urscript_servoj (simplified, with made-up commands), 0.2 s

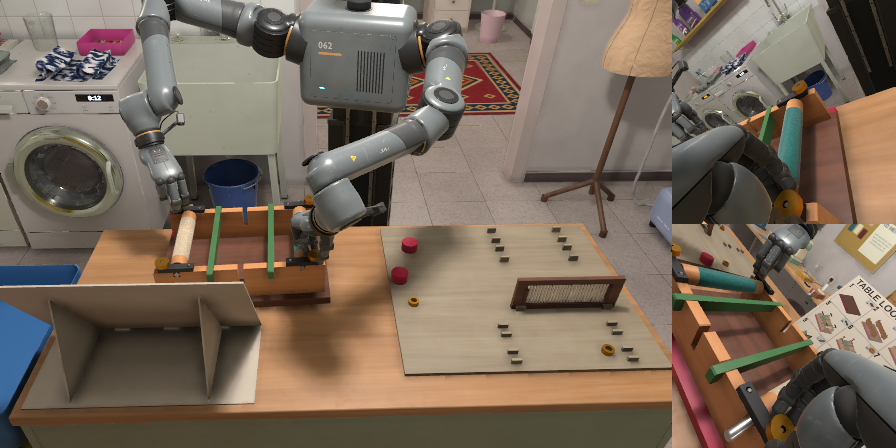R joints 71 107 -90 122 116 -28 -31, 496 -340 127, 3 3 -100, 72 70 4, 22, tips 16 27 123, 25 65 124, 6 66 124, -14 43 56. L joints 77 22 -59 46 114 -96 -96, 604 17 126, -4 -4 -100, 71 70 -5, 22, tips 16 -27 123, 25 -66 125, 6 -66 125, -14 -43 56. Torso joints 706. Base. Camera 1439 229 839, -79 -16 -60, -21 98 1
right: servoj([1.2348, 1.8626, -1.5636, 2.1329, 2.0271, -0.4943, -0.5350])
right: rq_move(197)
right: set_thumb([0.016, 0.027, 0.123])
right: set_index([0.025, 0.065, 0.124])
right: set_middle([0.006, 0.066, 0.124])
right: set_ring([-0.014, 0.043, 0.056])
left: servoj([1.3493, 0.3761, -1.0377, 0.8014, 1.9816, -1.6812, -1.6780])
left: rq_move(197)
left: set_thumb([0.016, -0.027, 0.123])
left: set_index([0.025, -0.066, 0.125])
left: set_middle([0.006, -0.066, 0.125])
left: set_ring([-0.014, -0.043, 0.056])
set_torso([0.706])
set_base([0.000, 0.000, 0.0000])

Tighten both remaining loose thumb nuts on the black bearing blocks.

right: servoj([1.2405, 1.8384, -1.5406, 2.0859, 2.1395, -0.5670, -0.6885])
right: rq_move(190)
right: set_thumb([0.016, 0.025, 0.123])
right: set_index([0.025, 0.067, 0.124])
right: set_middle([0.006, 0.068, 0.124])
right: set_ring([-0.013, 0.043, 0.057])
left: servoj([1.3217, 0.4358, -1.0324, 0.9081, 1.9874, -1.6207, -1.5653])
left: rq_move(190)
left: set_thumb([0.016, -0.025, 0.123])
left: set_index([0.025, -0.068, 0.125])
left: set_middle([0.006, -0.068, 0.125])
left: set_ring([-0.013, -0.043, 0.056])
set_base([0.000, 0.000, 0.0002])
